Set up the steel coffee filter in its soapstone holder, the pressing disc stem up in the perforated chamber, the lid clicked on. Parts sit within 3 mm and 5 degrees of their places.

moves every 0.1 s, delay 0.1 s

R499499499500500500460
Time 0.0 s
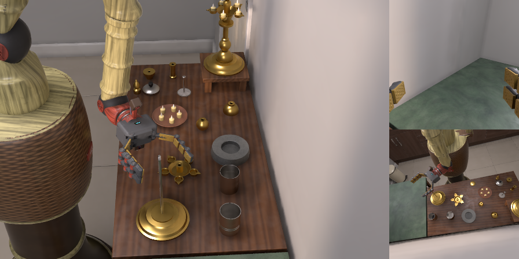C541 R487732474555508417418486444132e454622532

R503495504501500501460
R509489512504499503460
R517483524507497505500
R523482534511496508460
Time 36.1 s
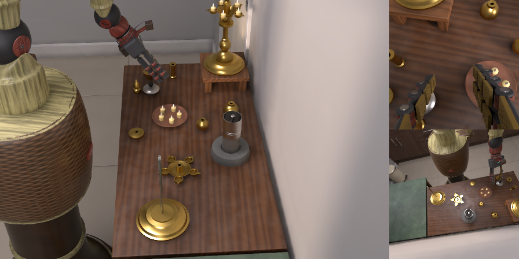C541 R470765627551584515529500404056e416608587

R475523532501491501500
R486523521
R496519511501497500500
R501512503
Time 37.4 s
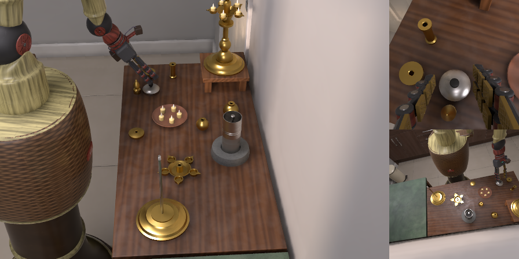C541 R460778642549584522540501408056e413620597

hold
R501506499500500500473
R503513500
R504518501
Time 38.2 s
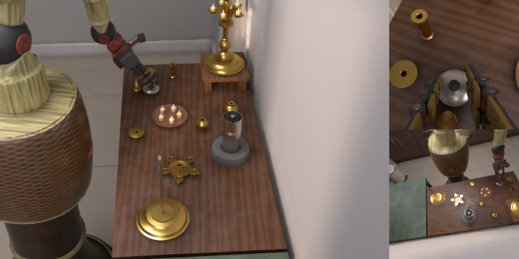C541 R462787643549585522540501408031e416627600

R499500499
hold
R499499499500500500478
hold
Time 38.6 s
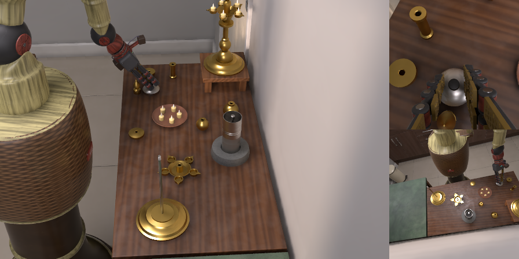C541 R462788643549585522540501408029e416629600

hold
hold
hold
hold
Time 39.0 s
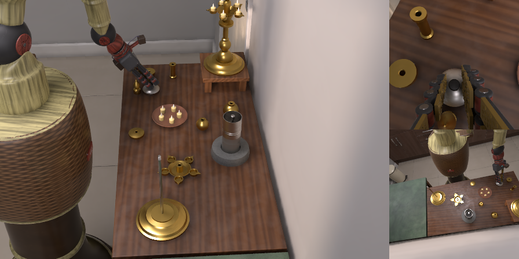C541 R462788643549585522540501408019e416629600

hold
hold
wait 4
R499498498
hold
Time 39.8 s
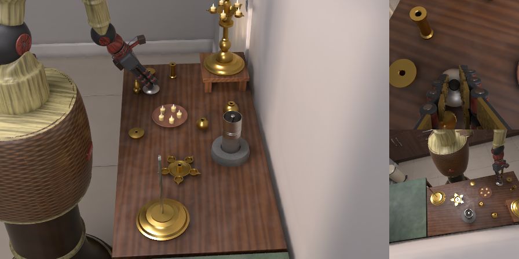C541 R462788643549585522540501408016e416629600

hold
hold
R501486498
R505474496500501499500
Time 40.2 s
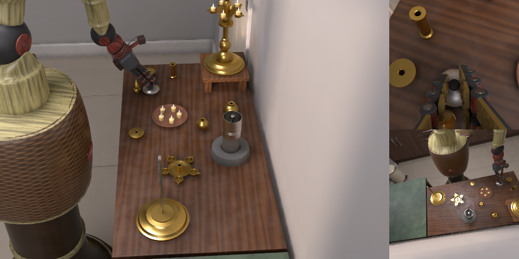C541 R462788642549585522540501408016e416628600

R514463488500504499500
R521461478500507500500
R528462470500509500500
R532466465500511500500
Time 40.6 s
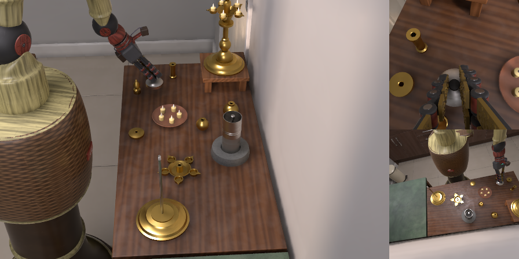C541 R467776638550584520536501407016e417618594

R533472461499512500500
R534475459499512499500
R534478458499513499500
R534480457500514499500
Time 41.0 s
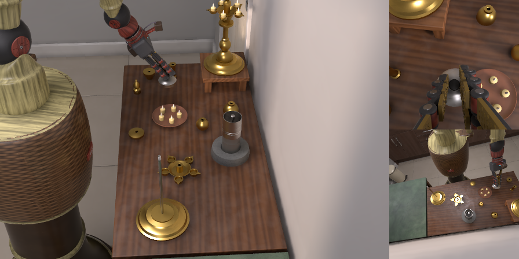C541 R481764623552585513522501402016e421608583

R534481456500514499500
R535481456499513499500
R535481456499513499500
R535481456499514500500
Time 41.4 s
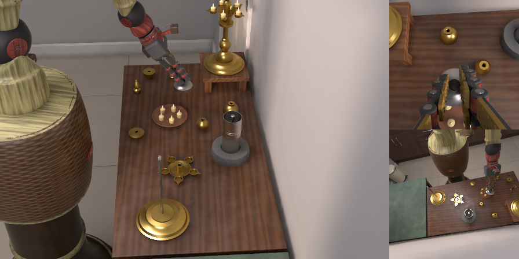C541 R495756606553584503504502400016e427602574

R534481456499514500500
R534481457499513500500
R534483456499512499500
R535482456500512499500
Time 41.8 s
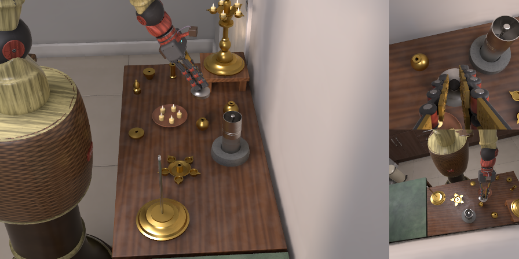C541 R509749589552585493485501401016e433597567

R534484456500511499500
R533485458500510499500
R529490463499508500500
R524494469499506500500
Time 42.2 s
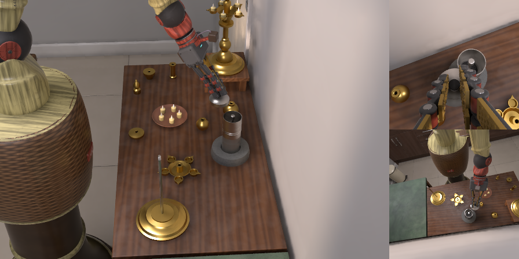C541 R524743571551585486471502404016e439594559

R516501479
R509506488
R503505495500501499500
hold
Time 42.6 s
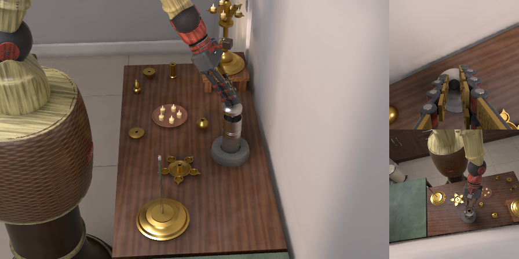C541 R532744562550585483466501406016e445595555

hold
hold
R499502498
R499506498
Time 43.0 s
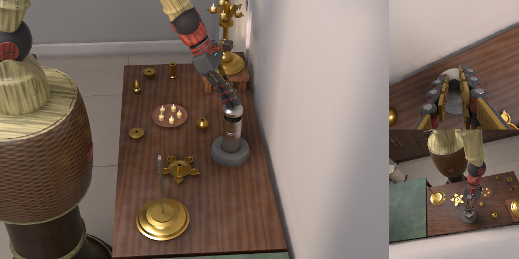C541 R532744562551584482465502406016e445596555

R499510498
R499510498
R499509498
R499507499
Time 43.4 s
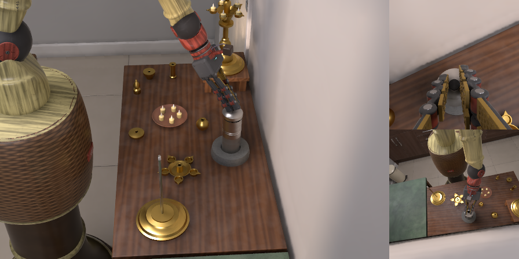C541 R532749561550585482465501406016e447599556

R498506499
R499504499
hold
hold
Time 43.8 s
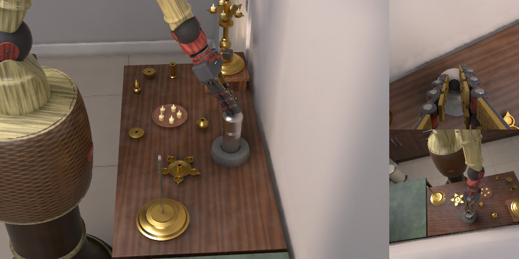C541 R532752561551584482465501406016e448601556

R498499499
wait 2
R498501499
R498503498
R497506498
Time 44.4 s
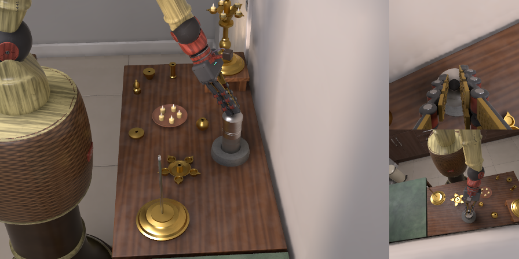C541 R532752561551584482465502406016e448601556

R497508498
R497510498
R496511498
R496513497
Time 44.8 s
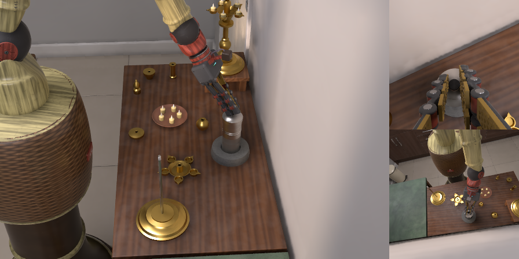C541 R532752561552584482465502406016e448602556

R495515497
R499499499500500500500
R499499499500500501500
hold
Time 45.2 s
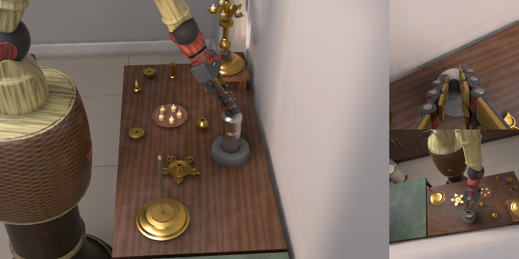C541 R532752561552584482465502406016e448602556

hold
hold
hold
R498498498501500501500
